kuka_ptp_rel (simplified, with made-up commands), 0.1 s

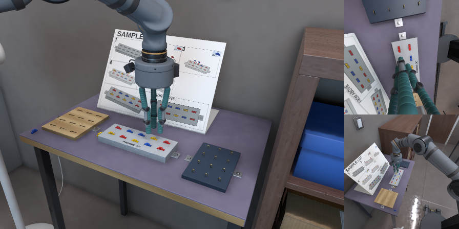R joints 12 17 65 54 -20 71 10, 652 -267 60, 1 0 -100, -84 -54 0, 22. Torso joints 773. Base. Camera 88 -580 441, 81 37 -46, 43 -90 4

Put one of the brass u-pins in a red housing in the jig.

PTP_REL {A1 0.56, A2 -0.56, A3 -1.00, A4 1.87, A5 0.28, A6 -0.85, A7 -6.09}
